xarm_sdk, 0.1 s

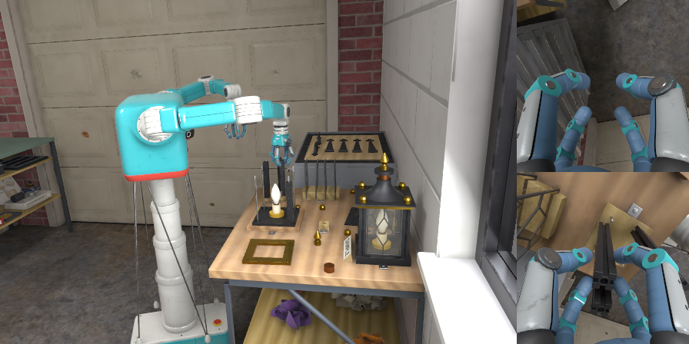R 512 -109 162, 0 0 -100, -79 61 0, 33, tips 0 -23 123, 24 0 123, 0 23 123, -23 0 123. L 361 230 221, 0 1 -100, -99 -16 0, 41, tips 0 27 123, 26 0 123, 0 -27 123, -27 0 123. Base. Camera 158 -1732 645, 15 94 -30, 98 -17 -6
right.set_servo_cartesian([512.5, -109.4, 161.5, -180.0, 0.0, -127.7])
right.set_gripper_position(223)
right.move_thumb(0.0, -23.2, 123.0)
right.move_index(23.6, 0.0, 122.9)
right.move_middle(0.0, 23.3, 123.2)
right.move_ring(-23.1, 0.0, 122.8)
left.set_servo_cartesian([361.2, 229.6, 220.5, -179.9, 0.3, -80.9])
left.set_gripper_position(273)
left.move_thumb(0.0, 27.0, 122.9)
left.move_index(26.1, 0.0, 123.2)
left.move_middle(0.0, -26.9, 123.2)
left.move_ring(-27.1, 0.0, 122.8)
base.move(0.0, 0.0, 0.0)

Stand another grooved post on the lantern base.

right.set_servo_cartesian([512.8, -108.7, 160.0, -179.8, -0.1, -127.9])
right.move_thumb(0.0, -23.3, 122.5)
right.move_index(24.2, 0.0, 122.9)
right.move_middle(0.0, 23.7, 123.3)
right.move_ring(-22.5, 0.0, 122.8)
left.set_servo_cartesian([361.0, 229.7, 220.6, -179.8, 0.3, -80.9])
left.move_thumb(0.0, 27.0, 123.3)
left.move_index(25.6, 0.0, 122.8)
left.move_middle(0.0, -26.8, 123.2)
left.move_ring(-27.3, 0.0, 123.0)
